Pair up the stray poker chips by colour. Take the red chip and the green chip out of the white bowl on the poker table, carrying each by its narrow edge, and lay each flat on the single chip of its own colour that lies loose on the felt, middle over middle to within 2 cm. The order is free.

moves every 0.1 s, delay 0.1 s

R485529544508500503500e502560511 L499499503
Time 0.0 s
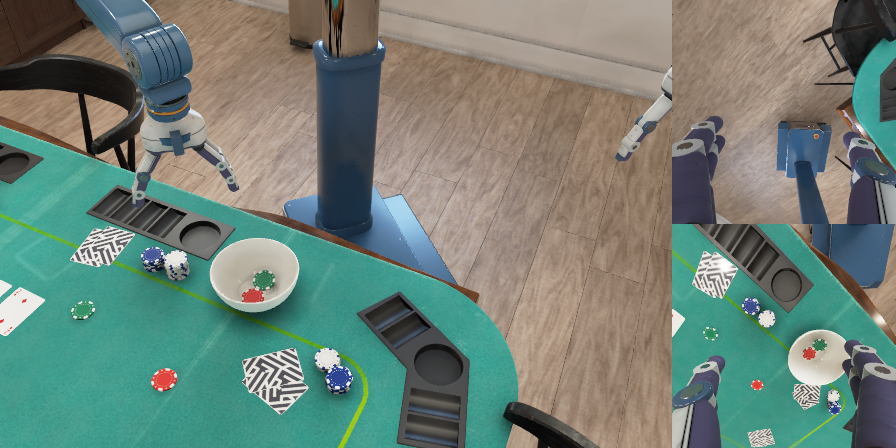C544 R440664438500600501594500534126t500425646i512574647m488574647e395589508 L624642442500600500406500466126t500575645i512426647m488426647e597545516

R485535556512502502500e499533508
R485512531504500502500
R487493509498499501500
R493483503495499499500
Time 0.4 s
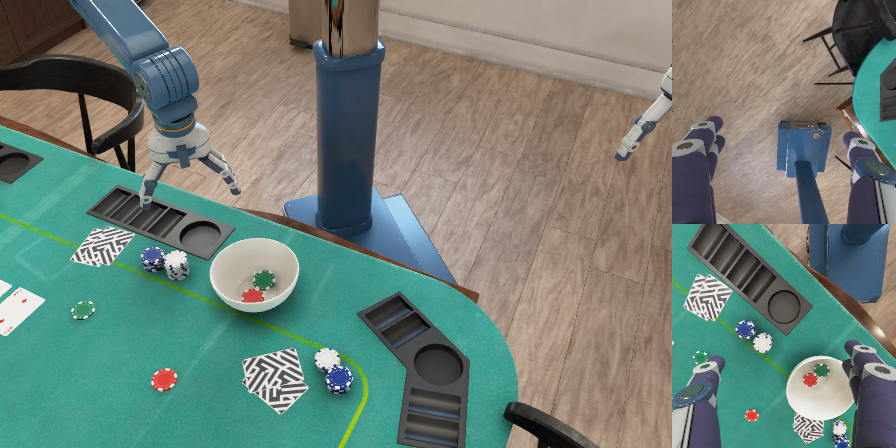C544 R439673446497600509594499533126t500425646i512574647m488574647e394595510 L624641442500600500406500466126t500575645i512426647m488426647e597545516

R491489511498501500500t500510500i500490500m500490500
R489486509498504499500t500512500i500488500m500488500
R496479513500509496500t500511500i500489500m500489500e501473494
R492482516506515496500t500508499i500490499m500490499e516425475
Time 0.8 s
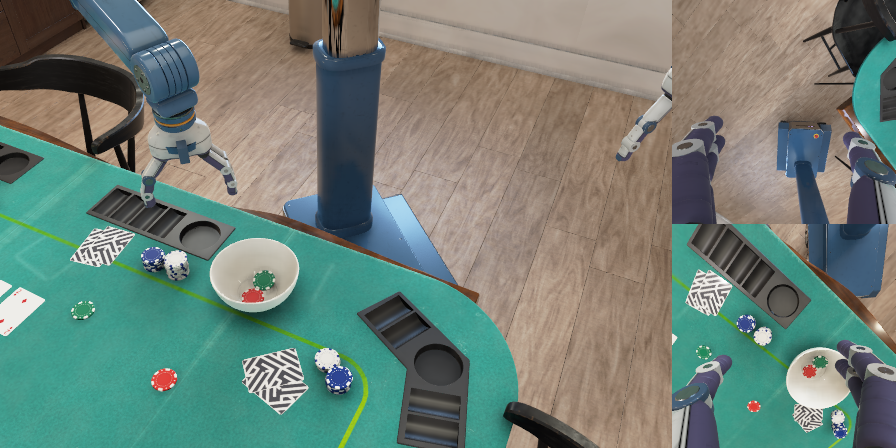C544 R440669444499600508596499528109t500436646i512562647m488562647e395588508 L624641442500600500406500466126t500575645i512426647m488426647e597546516

R501474501501517498500t500507500i500489500m500489500
R517468478492517498500t500506500i500489500m500489500
R521474481495517499500t500506500i500488500m500488500
R517486493502519499500t500507500i500489500m500489500
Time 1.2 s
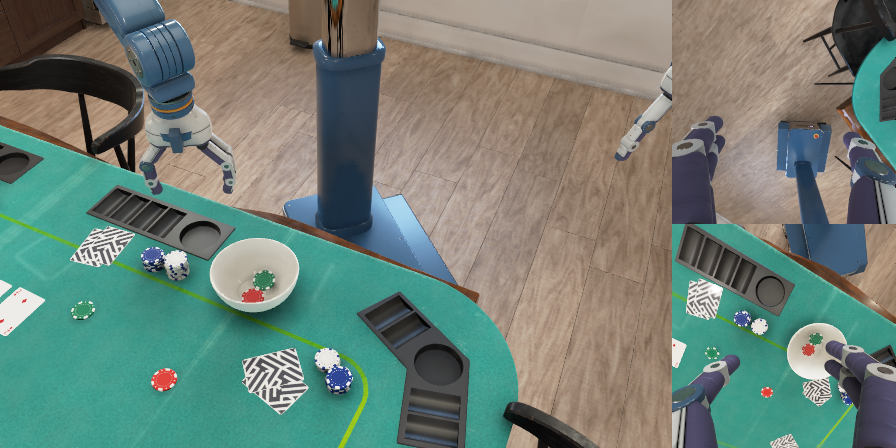C544 R446660437503600505600497504090t500443646i512550647m488550647e405561499 L624641442500600500406500466126t500575645i512426647m488426647e597545516

R514490499506520499500t500507500i500489500m500489500
R512490499506520499500t500508500i500488500m500488500
R511490498506519499500t500509500i500488500m500488500
R512490498506519500500t500509500i500488500m500488500
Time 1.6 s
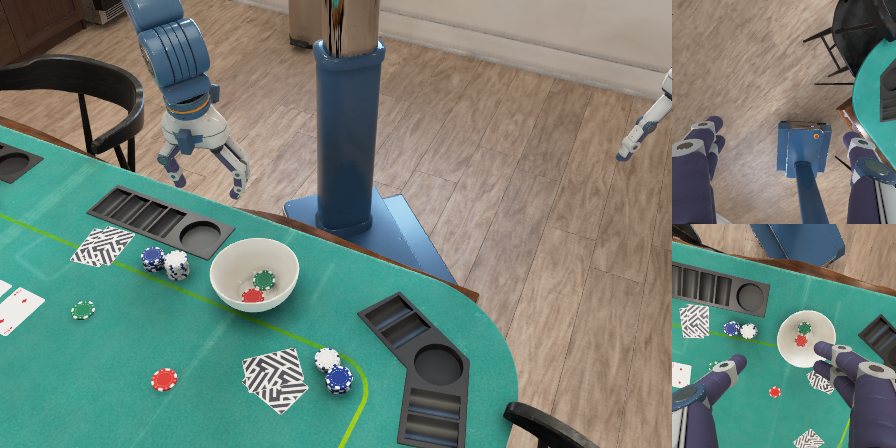C544 R453656433506599511597497476067t500452646i512537647m488537647e419549491 L624641442500600500406500466126t500575645i512426647m488426647e597545516

R513489498506519500500t500509500i500488500m500488500
R513490498506519500500t500509500i500489500m500489500
R512490497506519499500t500512500i500494500m500494500
R511490497505519499500t500512500i500496500m500496500
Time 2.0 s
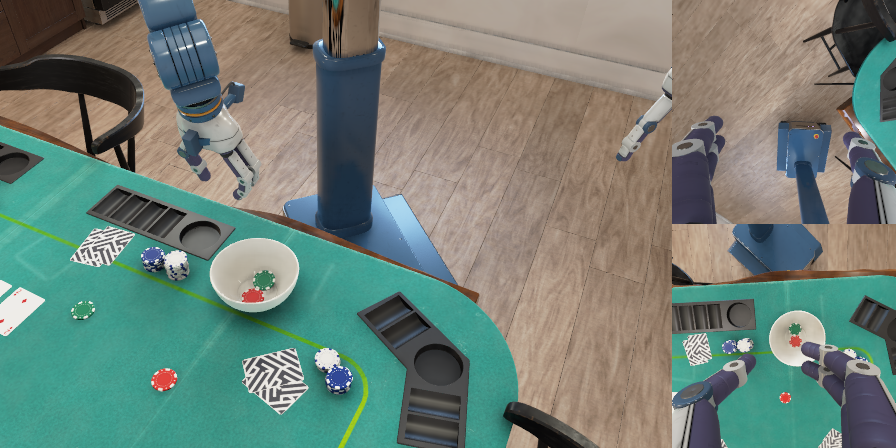C544 R460653430509598518587500451044t500463646i512525647m488525647e430545486 L624641442500600500406500466126t500575645i512426647m488426647e597545516

R508491498505516500500t500512500
R505494500503511500500t500504499i500495499m500495499
R502496502502507500500t500504500i500499500m500499500
R499497503t500503500
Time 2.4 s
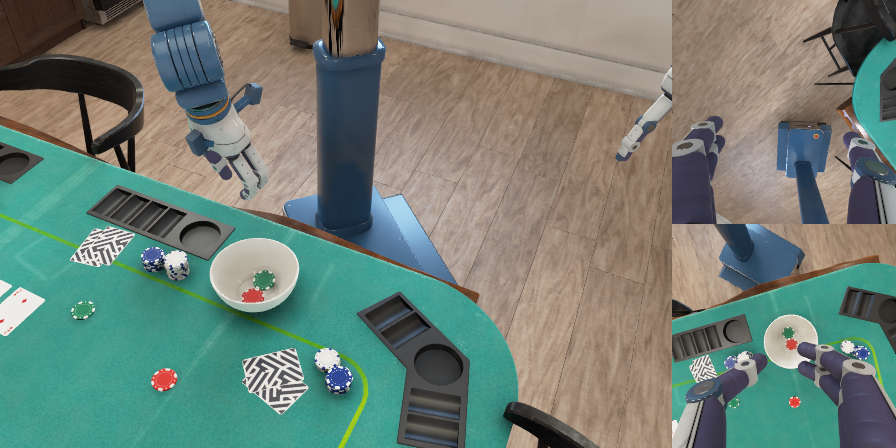C544 R464650429513597520578503437031t500473645i512521646m488521646e435544484 L624641442500600500406500466126t500575645i512426647m488426647e597545516

Rt500503500
R496498504500501500500i500501500m500501500
Ri500501500m500501500
hold
